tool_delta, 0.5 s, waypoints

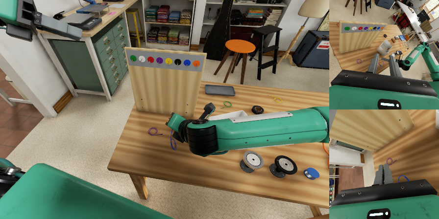R 39 455 359, -26 64 72, 81 55 -19, 3. L -215 140 382, 80 49 34, 56 -43 -70, 28. Camera 685, 0 73 68, 100 0 0

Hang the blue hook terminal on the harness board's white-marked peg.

R561401427557476521497 L493521534479494463500
